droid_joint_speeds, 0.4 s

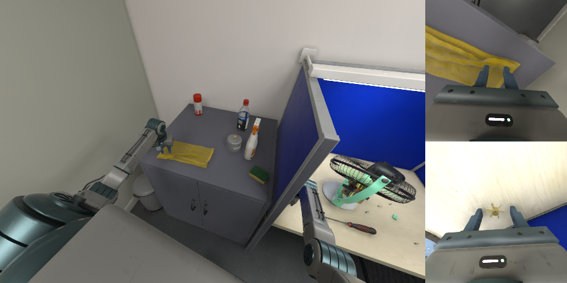R joints 35 -2 37 5 -69 -68, 674 -183 763, 5 12 -99, -92 38 0, 62. L joints 15 40 87 35 -95 28, 552 544 974, 12 7 -99, -50 86 0, 32. Torso joints 921. Camera 128 38 1635, 65 31 -70, 43 -90 0

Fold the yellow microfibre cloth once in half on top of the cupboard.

[0.00, 0.00, 0.00, 0.00, 0.00, 0.00, 0.43, -0.02, 0.16, -0.15, 0.10, 0.10, 0.36, 0.71, 0.000]
